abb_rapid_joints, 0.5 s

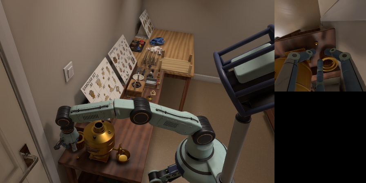R joints 4 48 41 -5 79 61, 653 -75 121, 1 -10 -100, 44 -89 9, 28, tips 0 -22 146, 19 11 147, -19 11 147. Torso joints 144. Base. Camera 474 652 1039, -17 -78 -61, -98 17 6
MoveAbsJ [4.4,48.2,40.6,-4.8,78.7,60.7], vmax, fine, tool0;
g_MoveTo 28.1;
Set_thumb [0.0,-22.1,146.5];
Set_index [18.9,11.0,146.7];
Set_middle [-19.4,10.7,146.8];
Set_torso [143.7];
Set_base [0.0,0.0,0.0];

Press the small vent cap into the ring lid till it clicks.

MoveAbsJ [4.0,48.5,50.6,-5.3,69.4,65.1], vmax, fine, tool0;
g_MoveTo 27.5;
Set_thumb [0.0,-22.6,146.5];
Set_index [18.6,10.7,146.8];
Set_middle [-19.0,10.8,146.8];
Set_base [-0.2,0.0,0.0];
